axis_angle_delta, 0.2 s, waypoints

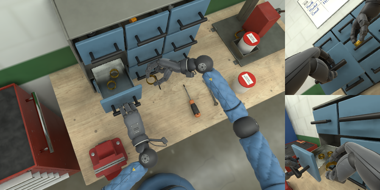R 667 -112 282, -12 71 -69, 94 31 15, 32, tips 17 23 124, 25 67 124, 6 76 125, -14 43 56. L 591 29 249, 77 0 -64, -64 0 -77, 9, tips 17 -38 123, 25 -63 124, 6 -64 124, -14 -65 121. Camera 335 108 1111, 32 -17 -93, -42 -91 2

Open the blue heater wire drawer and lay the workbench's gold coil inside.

right position: -0.1 0.0 0.0; gripper: 1.9; thumb: -0.1 0.3 -0.1; index: 0.0 0.2 0.0; middle: 0.0 -0.8 -0.2; ring: 0.0 -0.1 0.2
left position: -0.1 0.0 0.2; rotation: -0.98 -0.17 -0.04 0.1; gripper: 0.0; thumb: 0.5 -3.3 -1.8; index: -0.2 1.8 -0.7; middle: 0.0 1.2 -0.5; ring: 0.0 0.4 -0.1
